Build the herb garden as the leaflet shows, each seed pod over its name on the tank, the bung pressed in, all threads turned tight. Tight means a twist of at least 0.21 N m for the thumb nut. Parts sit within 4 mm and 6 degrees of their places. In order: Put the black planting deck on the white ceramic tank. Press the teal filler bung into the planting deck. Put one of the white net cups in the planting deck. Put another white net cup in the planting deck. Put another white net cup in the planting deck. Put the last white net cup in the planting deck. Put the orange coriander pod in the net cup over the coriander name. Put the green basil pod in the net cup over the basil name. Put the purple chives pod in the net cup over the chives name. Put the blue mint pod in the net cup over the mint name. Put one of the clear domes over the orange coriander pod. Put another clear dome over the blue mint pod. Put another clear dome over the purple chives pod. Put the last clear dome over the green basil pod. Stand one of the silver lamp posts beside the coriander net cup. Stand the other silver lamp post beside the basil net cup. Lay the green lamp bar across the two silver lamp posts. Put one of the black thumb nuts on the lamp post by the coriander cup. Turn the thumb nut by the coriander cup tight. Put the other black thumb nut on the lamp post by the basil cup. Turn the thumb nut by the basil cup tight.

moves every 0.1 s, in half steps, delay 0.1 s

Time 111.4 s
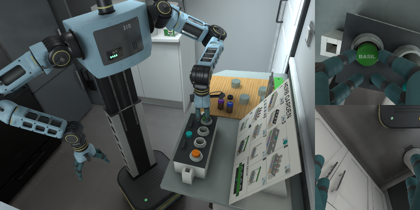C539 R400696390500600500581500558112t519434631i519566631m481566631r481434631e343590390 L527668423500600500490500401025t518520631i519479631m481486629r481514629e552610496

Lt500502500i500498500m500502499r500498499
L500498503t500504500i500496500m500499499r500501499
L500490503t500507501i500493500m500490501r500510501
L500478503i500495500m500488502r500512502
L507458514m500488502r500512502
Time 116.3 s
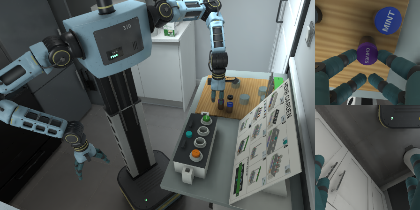C539 R400696390500600500581500558112t519434631i519566631m481566631r481434631e343590390 L552677462500600500477500403024t518520631i519480631m481492627r481508627e553587530

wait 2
L499486502
L497472497
L492444488500504500500
L484422476500508500500
L471410454500514500500
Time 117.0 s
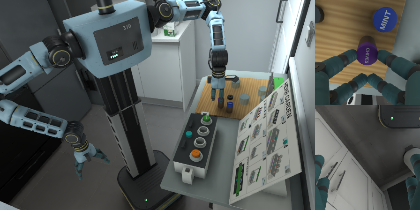C539 R400696390500600500581500558112t519434631i519566631m481566631r481434631e343590390 L552673461500600499477499403024t518519631i519480631m481493627r481508627e553586531

L461408435500520500500
L451418419500524500500
L446428409500526500500
L443440401500528500500e519560398
L441448397500530500500
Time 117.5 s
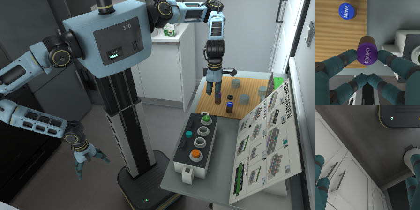C539 R400696390500600500581500558112t519434631i519566631m481566631r481434631e343590390 L543656448500600500463500407024t518519631i519480631m481493627r481508627e555591523

L438460394500532500500
L435472391500532500500
L435484391500532500500
L437498396500532500500
L447514412497526500500
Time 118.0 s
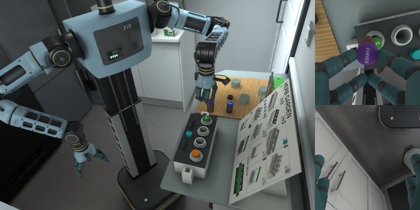C539 R400696390500600500581500558112t519434631i519566631m481566631r481434631e343590390 L532648427500600500445500416024t518519631i519480631m481493627r481508627e556602496

L458528432497520500500
L474534459497512500500
L487530481
L495520496
hold
